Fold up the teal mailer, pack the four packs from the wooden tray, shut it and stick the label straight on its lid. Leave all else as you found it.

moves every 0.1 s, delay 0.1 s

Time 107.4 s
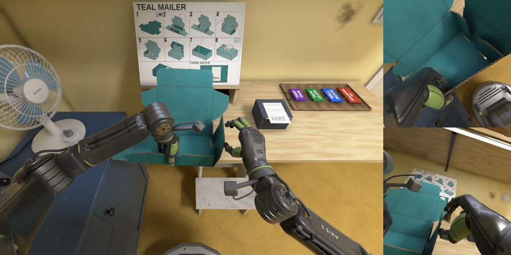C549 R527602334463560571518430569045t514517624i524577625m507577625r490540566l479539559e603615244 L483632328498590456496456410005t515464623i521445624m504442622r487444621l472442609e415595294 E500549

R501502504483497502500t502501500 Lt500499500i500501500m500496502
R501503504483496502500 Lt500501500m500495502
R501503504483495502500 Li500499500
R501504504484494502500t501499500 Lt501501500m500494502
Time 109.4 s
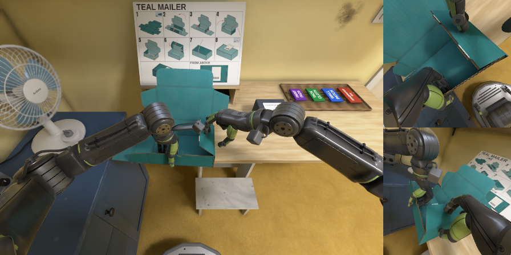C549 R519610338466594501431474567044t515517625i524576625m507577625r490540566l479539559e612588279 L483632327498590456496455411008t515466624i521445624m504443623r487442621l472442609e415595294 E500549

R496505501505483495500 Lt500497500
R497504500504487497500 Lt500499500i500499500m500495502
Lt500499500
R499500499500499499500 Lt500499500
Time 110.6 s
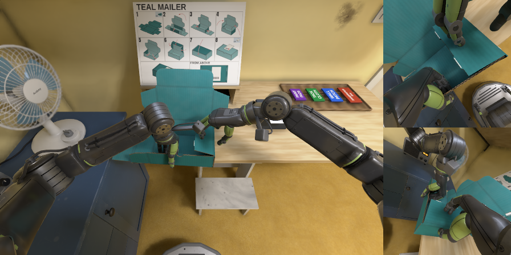C549 R517614339476597499407478530045t515517625i524577625m506576625r490540566l479539559e606587286 L483632327498590456496456411008t515466624i521445624m504443622r487442621l472442609e415595294 E500549

R498511499503486496500m500502501
R498512498504486495500i501499500m500503502
R498512497503489496500m500505502
R499512497500494496500
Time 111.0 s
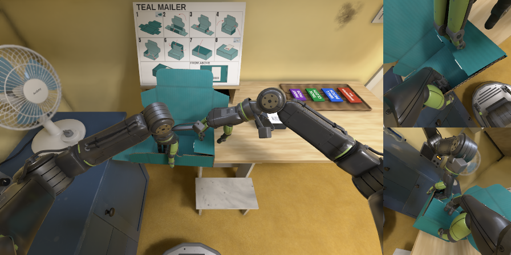C549 R517615341480598502403479509044t515517625i523578625m506573624r490540566l479539559e603587290 L483632328498590456496456410008t515466624i521445624m504442623r487442621l472442609e415595294 E500549

Rm501507503
Ri501497501
Rm501508503
Rm501509503 L499504496t500499500m500498501
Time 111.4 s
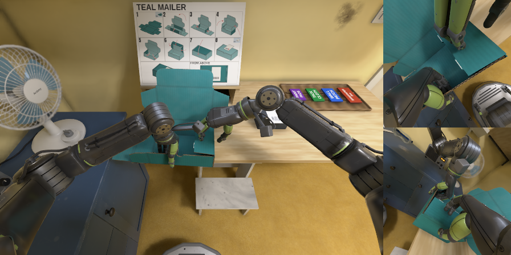C549 R517615341480598502402480505044t515517625i524579625m506573624r490540566l479539559e602587291 L483632328498590456496456410008t515466624i521445624m504442623r487442621l472442609e415595294 E500549

Ri501496500 L499500497t500501500m500499500
Rm500509503 L499497497t500502500i500498500m500497500r500497500l500497500
Rm500510503 L499495497t500505500i500496500m500495500r500495500l500495500
Ri501495500 L500485496503500499500t500512500i500488500m500488501r500488500l500488500
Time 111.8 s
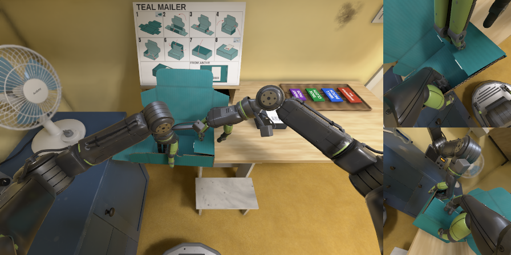C549 R517615341480598502402479505045t515517625i524578625m507574624r490540566l479539559e602587290 L483631327498589454496454411011t515468624i521442625m504441623r487441621l472442609e415594294 E500549

Rm500511503 L501472494511500499500t500523500i500474500m500476502r500476500l499478501e491488504
L501466493516500499500i500474500m500480502l499478501e488479508
Rm500511503e499499501 L501467492516500499500i500485500m500487501r500487500l500484499e489477508
Ri501494500m500511503 L502471490516500499500i500497500r500495500l501493499e492478508
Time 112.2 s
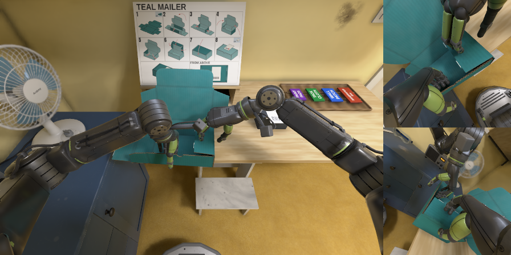C549 R517615341480598502402479505045t515517625i524578626m506576625r490540566l479539559e602587290 L483621325498595468496468406054t515487624i521418625m504419625r487419621l471419611e412589296 E500549

L503474490516500499500e496482507
L505480490516500499500
L508485491517500500500
Ri500494499 L511491492516500500500
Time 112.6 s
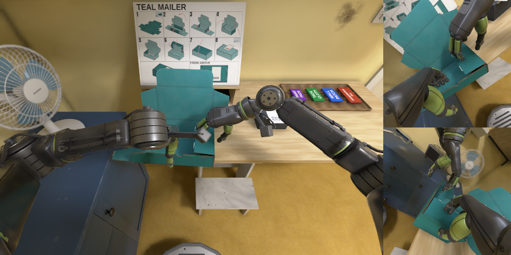C549 R517615341480598502402480505046t515517625i524578626m506577625r490540566l479539559e602586291 L485610322500600493496493400062t515492624i521415625m504415625r487414621l472412610e410582299 E500549

R499512496 L514495493516500500500
Ri500493499 L515498493517500500500
R499512496m501510503 L515499493517500500500
L516500494516500500500e524487514
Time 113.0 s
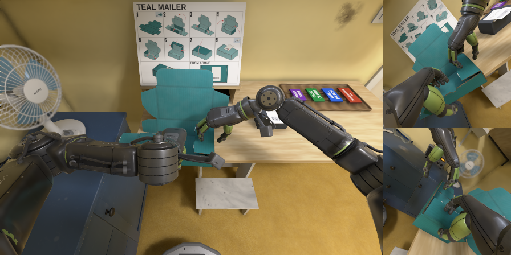C549 R517615341480598502402480505045t515517625i524577625m506577625r490540566l479539559e602586291 L491608320499598519496519402062t515492624i521415625m504415625r487414621l472412610e418584302 E500549

L518502493515500500500e532453527
L517503494514500500500e545427530
L514503496513499501500e555422523
Re498503500 L509503497510499501500e555438509
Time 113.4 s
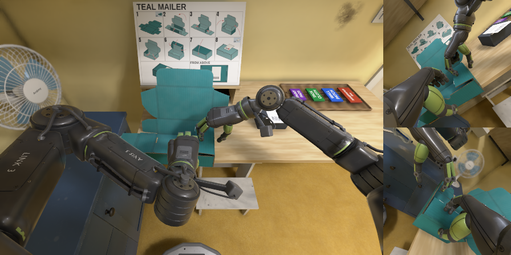C549 R517615341480598502402480505045t515517625i524577625m506577625r490540566l479539559e602586291 L500608319499591542495542409062t515492624i521415625m504415625r487414621l472412610e432566312 E500549

Ri499494500 L506502498507499500500e543458501
L503501498504499500500e530477497
Rm502509504 L500500499502500500500
hold
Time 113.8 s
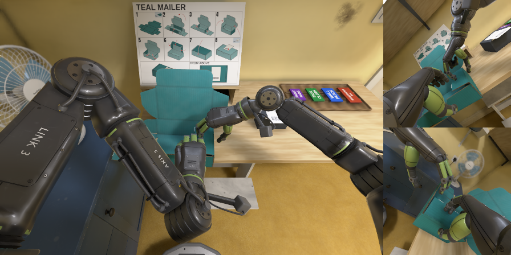C549 R516615341480598502402480505046t515517625i524577625m506578625r490540566l479539559e602586291 L503609319497585553496553415062t515492624i521415625m504415625r487414621l472412610e451546314 E500549

Rm502508503
hold
L495498503497500500500
L487495509490501498500
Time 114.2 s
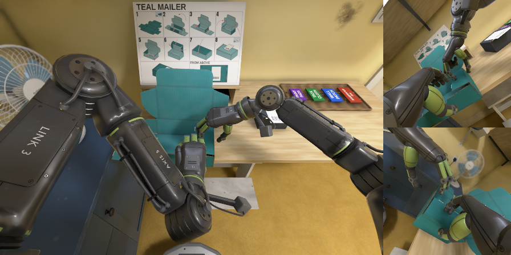C549 R516615341480598502402480505045t515517625i524576626m506577626r490540566l479539559e602586291 L503609319498585553496553415062t515492624i521415625m504415625r487414621l472412610e452546314 E500549

Ri499495499 L480492514485502495500
L476491516483503494500e434475490
Rm502508503 L475491516483504493500e434478482
L475492516484504493500e435485477
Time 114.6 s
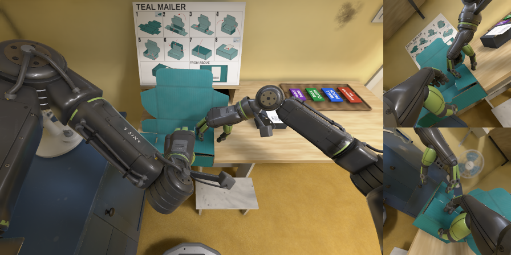C549 R516615341480598502402479505045t515517625i524575625m506577625r490540566l479539559e602586291 L496607324504593535496536407062t515492624i521415625m504415625r487414621l472412610e430538311 E500549

Ri499497500 L473494517485504492500e437491472
L470495518486504491500
L467497518486504490500
Ri500498500 L465499519487505488500
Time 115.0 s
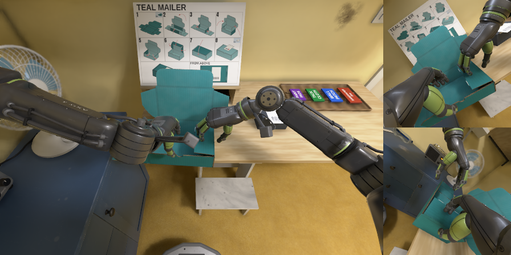C549 R517615341480598503402480505045t515517625i523575625m506577625r490540566l479539559e602586291 L484605330517598512493514401062t515492624i521415625m504415625r487414621l472412610e403533299 E500549

L463500520489505487500
Ri500499500 L461500520490504486500
Rm501508503 L460501519491504485500e472514468
L459501519492504485500e475526471
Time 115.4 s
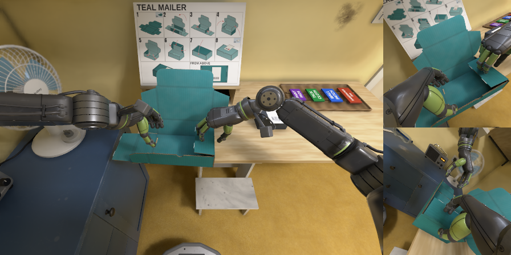C549 R517615341480598503402480505044t515517625i524575625m506577625r490540566l479539559e603586291 L469605338536593493487497401062t515492624i521415625m504415625r487414621l472412610e385536282 E500549

Ri499500500m501507503 L459501519493503485500e479534475
L459502519494502484500e486534482
L460505520494503484500e493529491
Ri500501500 L467509525494503484500
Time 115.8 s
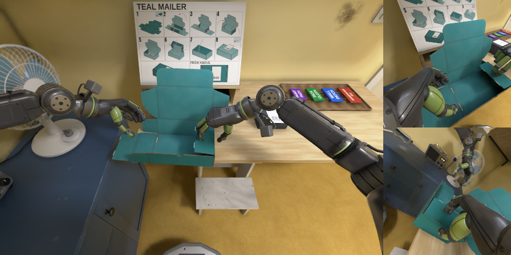C549 R517615341480598503402480505044t515517625i523575625m506577625r490540566l479539559e603586291 L452605346556581481481490402062t515492624i521415625m504415625r487414621l472412610e376548271 E500549

L477512531495503484500
L490515536495504485500
Ri501502501 L502518537494504487500e533533538
L520515526495501487500e530536527
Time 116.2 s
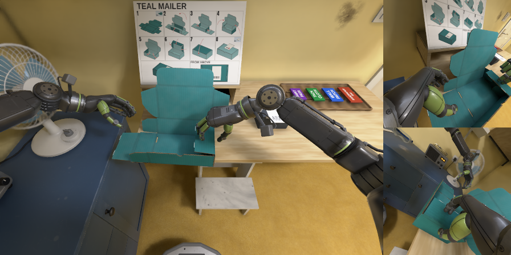C549 R517614341480598503402480505044t515517625i523575625m506577625r490540566l479539559e603586291 L442609359572563471473487405062t515492624i521415625m504415625r487414621l472412610e381560279 E500549

Ri501503501 L533511512495499486500e524535515
Ri500503500m501507502 L537505502496499489500e517529506
Ri500503500 L534500497497499492500e510519501
Ri500503500 L526499496498498495500
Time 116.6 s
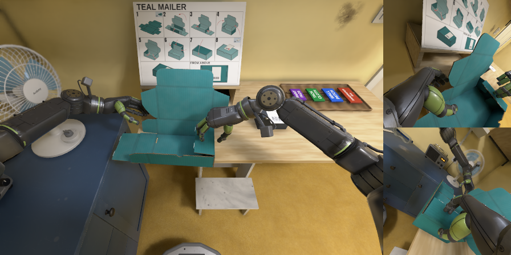C549 R517615341480598502402480504045t515517625i524575625m507578626r490540566l479539559e603586290 L454614366582545466469486406062t515492624i521415625m504415625r487414621l472412610e392576287 E500549

L519499497
Ri500503501 L510499498500500499500
Rm501505503
Ri501503501
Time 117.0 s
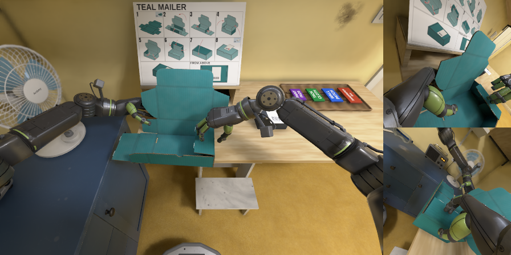C549 R517615341480598502402480505046t515517625i524576625m506578625r490540566l479539559e602586290 L463613365585541466469486406062t515492624i521415625m504415625r487414621l472412610e393578287 E500549

hold
Ri501504500m501504502 L499498498
L498496493502500499500
L497494487504500498500
L497495482509500497500
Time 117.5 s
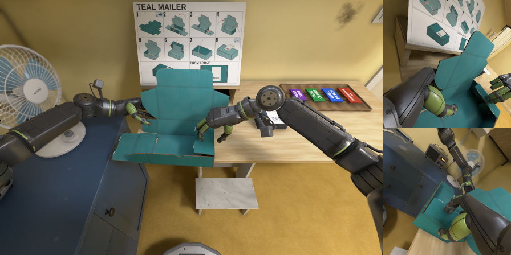C549 R517615341480598502402480505046t515517625i524577625m507578625r490540566l479539559e602586290 L463613364585541467469487406062t515492624i521414625m504415625r487414621l472412610e392578286 E500549

Rm500503503 L498497479513500495500e487515476
Rm500502503 L498500478515500494500e491523473
Ri499503501m500501503 L500502479514501495500i501504500e495523475
Ri499501501 L501501487509501497500e498514485
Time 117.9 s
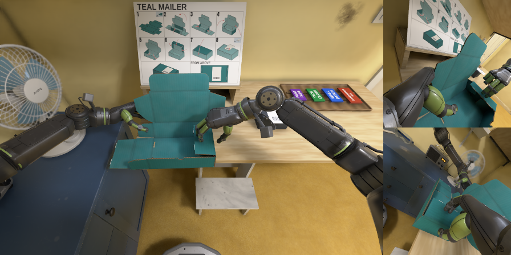C549 R517615340480598502402480504048t515517625i524579625m508580625r490540566l479539559e603586291 L462612356588541475470506405064t515492624i520411625m504415625r487414621l472412610e387584276 E500549

Ri499499500m498500502 L503500495i502506501
Li502507501
Ri500498500m498500502 Li502507501
Ri500497500m497499502 L503500498499501500500t500494500i501503500m500505500r500505500l501503500
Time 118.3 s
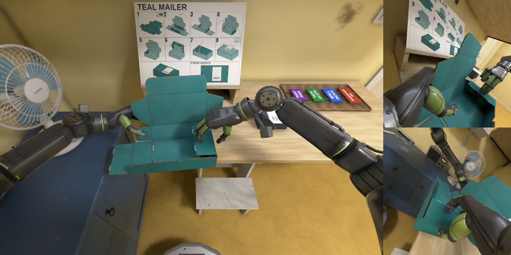C549 R516615340480598502402480503048t515517625i524580626m508579625r490540566l479539559e603587291 L461613354589541478470514406063t515492624i520412625m504415625r487414621l472412610e386587272 E500549

L500500499494497502500i501501500l501509500
Ri500496500m497499502 L496500501488493503500i501500500m500505500r500505500
Rm498498502 L490501502486492504500t500496500i500501500m500499500r500505500l500501499
Ri500495499m498498502 L484502503486492505500t500498500i500503500m500501500r500501500
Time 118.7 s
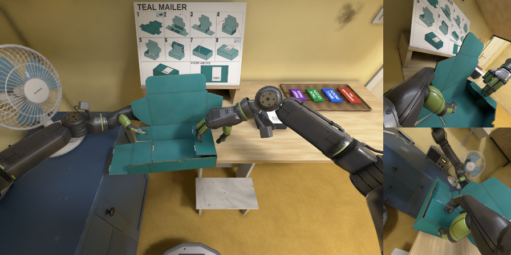C549 R516615340479598502402479503048t515517625i524580626m507579625r490540566l479539559e602587291 L460613354589540479475505403057t515487624i521411625m504418625r487419621l473420610e384584272 E500549

L472501502489493507500t501489499i499508501m500503500
Ri500495499m498497502 L461500500494496509500t501477496i499514500m500508499r501500500l500501500
L458497496499499512500t502470492i499518498m500510498r500502500l500503500
L462492489501500515500t499508501i500504499m500502500
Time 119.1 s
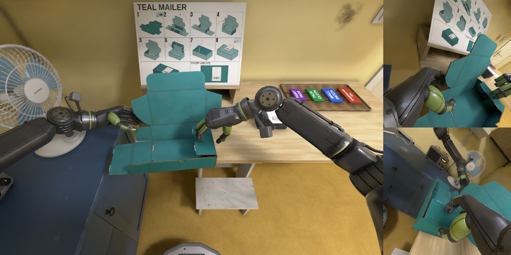C549 R516615340480598502402479503046t515517625i524576625m506579625r490540566l479539559e602587291 L448614355587546481486487402040t516475623i521419626m504421625r487420621l473418609e380577269 E500549

Rm499497502 L479485475503498516500i501497500
L498480463504496517500
Ri500500501 L515479460503496517500
L526481465503496517500
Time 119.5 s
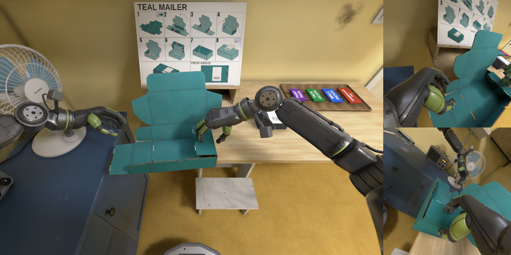C549 R516615340480598502402480503045t515517625i524575625m506577625r490540566l479539559e603587291 L438609344574566486493488401042t515481624i521424625m504424625r487422621l473421609e372564257 E500549

Ri500501501 L535487475502497517500
Ri500501500m499496501 L541492483502498517500
L545496489503498517500e513505537
Ri500501500 L546498493504497517500
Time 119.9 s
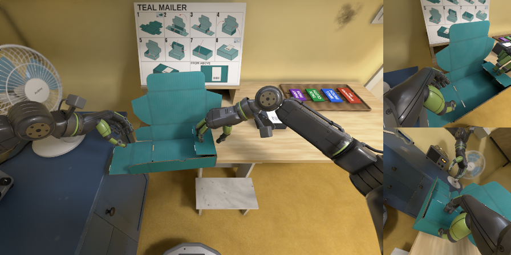C549 R516615340480598502402480503045t515517625i524575626m506578626r490540566l479539559e603587292 L451604332555583492500491400044t515483624i521423625m504423625r487422621l473421609e371560257 E500549

Ri500502500 L546498494505497517500
Rm500495500 L546499493506496516500
L545500492508496515500
Ri500502500 L542500491510496515500
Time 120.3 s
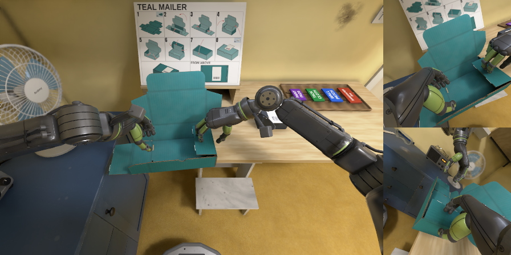C549 R516615340480598502402480503045t515517625i524576625m506578626r490540566l479539559e603587291 L470603329532595501507499400044t515483624i521423625m504423625r487422621l473421609e383564281 E500549

L540502490511496514500e560505550
L538503490512497513500e565506541
Rm499494501 L535505490513497512500e564509532
Ri499501500m499493500 L533508489514497510500e565503525
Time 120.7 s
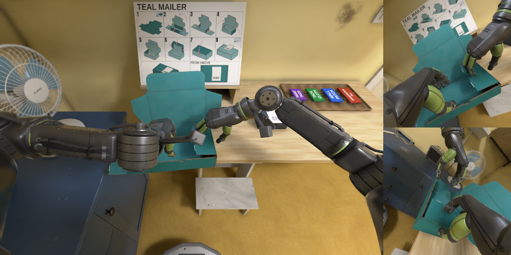C549 R516615340480598502402480503047t515517625i524577625m506579625r490540566l479539559e602587291 L487604326511598519511518402044t515483624i521423625m504423625r487422621l473421609e409568303 E500549

Rm499492500 L532509488514497509500e569468526
L530509489514498508500e581434521
Rm499491500 L524508492514498508500e584433507
Ri500500501 L519508493512497506500e576453494
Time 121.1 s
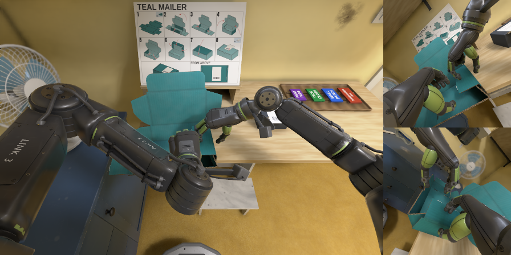C549 R516615340480598502402480503047t515517625i523578625m506579625r490540566l479539559e602587291 L501608322497592540511540409044t515483624i521423625m504423625r487422621l473421609e441555314 E500549

Rm499490500 L514506494508498504500e556475489
L509504496505499503500e535486491
Rm499488499 L504502498e519492494
Ri501499500 L501500499501500500500
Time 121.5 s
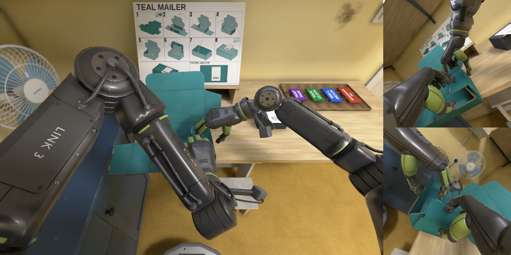C549 R516615340479598502402479503048t515517625i523578626m506580626r490540566l479539559e602587291 L506610321489584553510554416044t515483624i521423625m504423625r487422621l473421609e465541311 E500549

Ri501499500m499487499
L499500500
Ri500499500 Lt500505500i500496500m500495500r500496500l500495500
Ri500499499m499488498 L500500499498501500500t500514500i500486500m500486500r500486500l500488499
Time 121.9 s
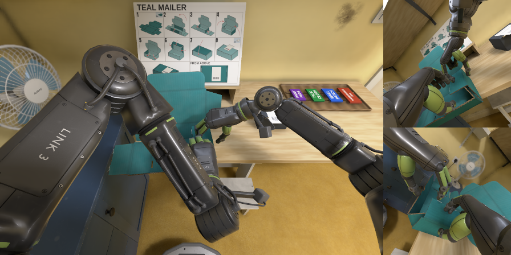C549 R516615340479598502402479503046t515517625i524577626m506579626r490540566l479539559e602587291 L507611321488583554510555417044t515483624i521423625m504423625r487422621l473421609e468541311 E500549

Rm499487498 L500500497497503500500e491504503
L500499497496504500500t500509500
Ri500499500 L500500497496503500500m500497500l500499500e490503503
L500500498496503500500e489505503
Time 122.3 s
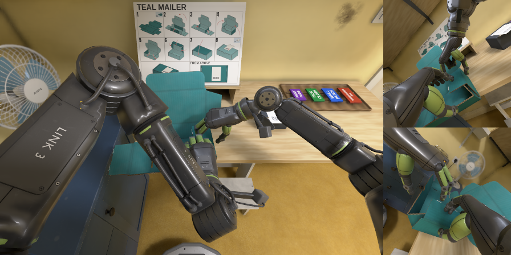C549 R516615340479598502402479503045t515517625i524576625m506577625r490540566l479539559e602587291 L507611320490586551507551415071t515496624i521410625m504410625r487409621l473409608e465541312 E500549

L501501499496503500500e487506504
L501501501496503499500l500499500
L501502503496502499500e487505503
L500506503l500498500e490511503
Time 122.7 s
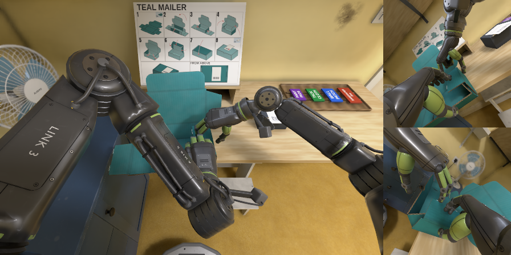C549 R516615340479598502402479503045t515517625i524576625m506577625r490540566l479539559e602587291 L508611319493589546503546411073t515497624i521409625m504409625r487409621l473409608e460543313 E500549

Ri500500501 L499511502e495516502
L499511502e497516501
L500510501e497516501
L500507500e496512502
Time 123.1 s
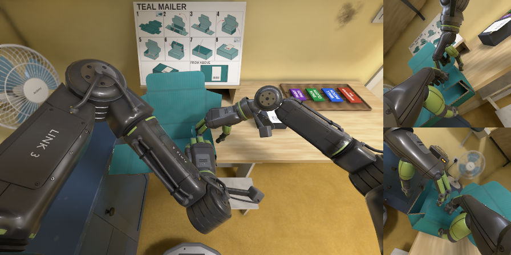C549 R516615340479598502402479503044t515517625i524577626m506575625r490540566l479539559e602587291 L508615320493590544503544410073t515497624i521409625m504409625r487409621l473409608e457548314 E500549

Rm500492500 L499505500e495511501
hold
Ri500498500m500493500
L500500500
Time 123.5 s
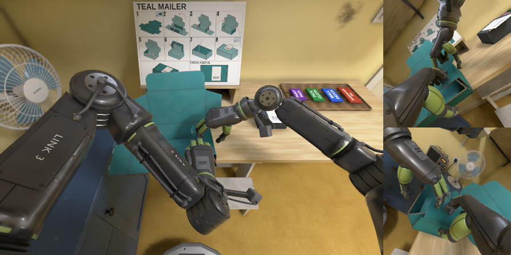C549 R516615340479598502402479503044t515517625i524578626m506574625r490540566l479539559e602586291 L508618320493590544503544410073t515497624i521409625m504409625r487409621l473409609e455553314 E500549

Ri499498499m500494500 L500500500
hold
Rm500495500
hold
Rm500496501 L501500500
Rm500496501
Rm500497501
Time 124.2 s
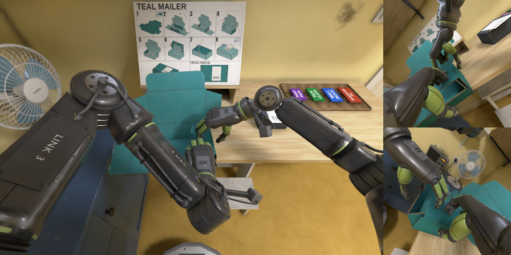C549 R516615340480598502402480504044t515517625i524577625m506575625r490540566l479539559e602586291 L508618321493589544503544410073t515497624i521409625m504409625r487409621l473409609e455553314 E500549

hold
Rm499498502
R506503500497502496500 L499501500
R511488501493504495500i500498501 L499503500e497507500
R516480503489507495500i500500501m500496500 L499505499m500501501e497510500
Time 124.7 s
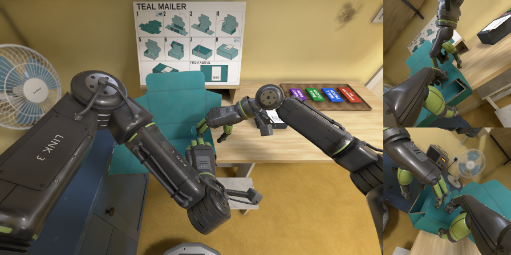C549 R517614340482598499402482506045t515517625i523576625m506577627r490540566l479539560e602586291 L508618321493589545503545411073t515497624i521409625m504408625r487409621l473409609e455553314 E500549

R517482505486508496500i500501500m501501499 L499505499499500500500e496506501
R516492505485510497500m501503499
R514498506486511499500 Lm501503501
R512501506487512500500 Li500501501m501504501
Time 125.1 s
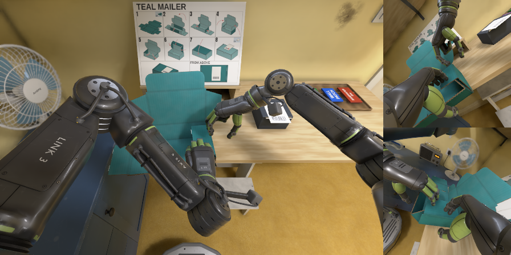C549 R525609342485597481403489522044t515517625i523577625m506576626r490540566l479539559e603581293 L508618320493589545503546411074t515497624i521409625m504407625r487409621l473409609e455556313 E500549

R510503506488513500500m500501500
R508504507489513501500 Lm501505501
R507504507489514502500
R506505506489514502500 Lm501505501
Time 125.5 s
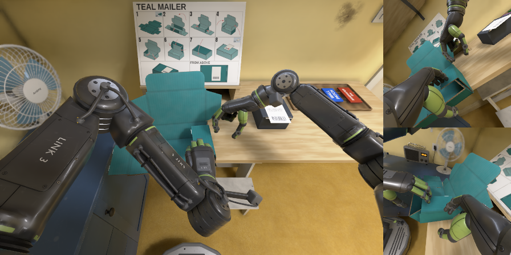C549 R529610344478592467410494542045t515517625i523577625m507577626r490540566l479539559e604581292 L508618320493589546503546411074t515497624i521409626m504407625r487409621l473409609e455556313 E500549

R506505506489514502500 Li500501500m501506501
R505505507490514502500
R505506507490514502500
R505507507490514502500 Lm501507501
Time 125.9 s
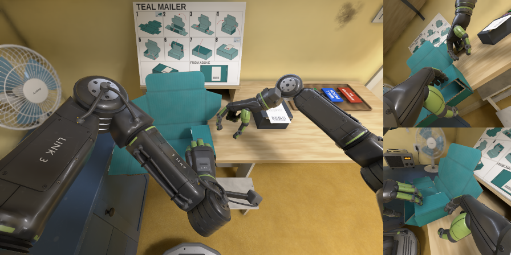C549 R531613347467585458421500561045t515517625i523577625m507577626r490540566l479539559e605582290 L508618320493589546503546411074t515497624i521409626m504407625r487409621l473409608e455556313 E500549

R504507508490514503500
R503508509490514504500e501502497
R502509510490514505500 Lm501507501
R501511511491514506500 Li500500499
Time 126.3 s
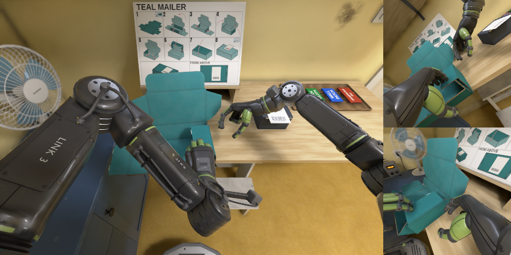C549 R533616351454576454436507576045t515517625i523577625m507577626r490540566l479539559e606584289 L508618320493589546503546411073t515497624i521409626m504408625r487409621l473409608e455556313 E500549

R499513513491513507500
R497515516492513508500 Lm501507500
R492516518493513510500 Lm501508500
R485515515495511509500
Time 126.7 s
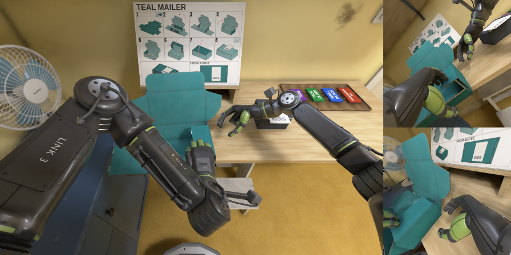C549 R532622358436563456451512587045t515517625i523577625m507577626r490540566l479539559e603588288 L508619320493589546503546411073t515497624i521409625m504408625r487409621l473409608e455556313 E500549

R475509507497507506500 Li500500501
R471503501499504503500
R476499497
R484498496 Lm501508501
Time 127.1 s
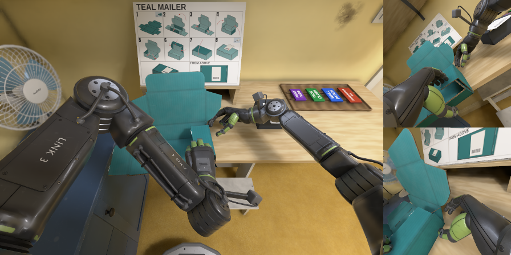C549 R521625361427555459459512590045t515517625i523577625m507577626r490540566l479539559e597593289 L508619320493589546503546411073t515497624i521409626m504408625r487409621l473409608e455556313 E500549

hold
hold
L499504499m502509500
hold
L499502500i500500499
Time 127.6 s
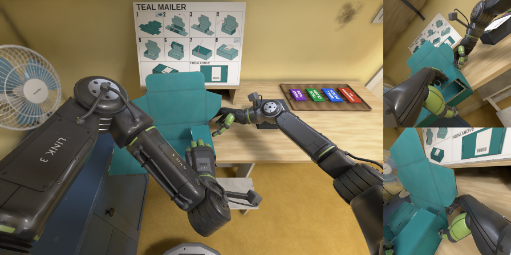C549 R519625360427555460459512590045t515517625i523577625m507577626r490540566l479539559e597594290 L508618320493589546503546411073t515497624i521409626m504408626r487409621l473409608e455556313 E500549

R499498498 L499499501497501500500e491502501
R499497498 L499496502m501508500e490501501
R499497498 L499494502497501500500
R500497496 L499494504497501500500i500500501m500504500
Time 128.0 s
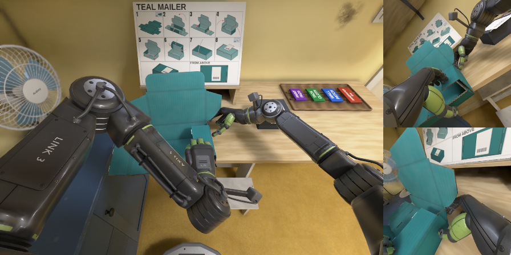C549 R519625360427555460459512590045t515517625i523577625m507577626r490540566l479539559e597594289 L508617321493589544503545411071t515497624i521409625m505413625r487409621l473409608e453556313 E500549

R500496494 L498495508497500499500m500501500
R500495493 L497497510497500499500m499498500
R499495492 L497497511497500500500m499497500
R499496492i501498500e507496497 L498497511497500500500m499496500
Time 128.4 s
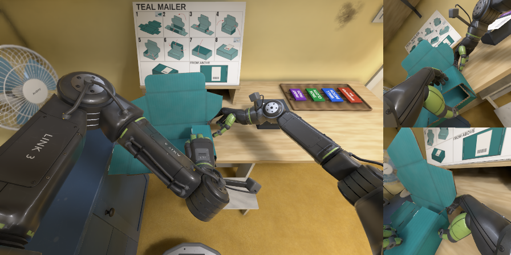C549 R519624358427556460459512590046t515517625i523578625m507577626r490540566l479539559e599594288 L507616324494591540502541409071t514499624i521409626m505416625r487409621l473408608e448554313 E500549

R500496492 L498498511497500499500t501498500m499496500
R500496491i501497500 L498498511497500500500m499496500e488502500
R499498491i500497500 L498497511498500500500t501497501m500497501
R499498492 L498498508498500499500t501496501m500497501
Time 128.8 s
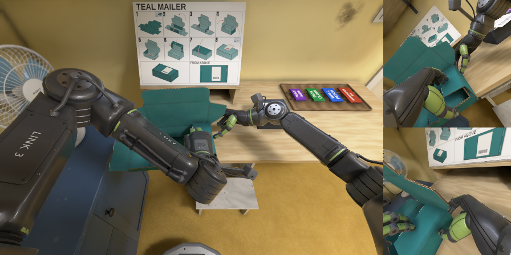C549 R519623355427556460459512591046t515517625i524578625m507578626r490540566l479539559e602592286 L507615329493593536502536407075t514500624i521409626m504411625r487409621l473408608e444553313 E500549

L499499504t502495501m500498500
Ri500496500m500498500 Lt501494501m500501500r500505500l500503501
Lt501490501i500503500m500503499
Rm500498499 Lt501484500i500506500m500505499
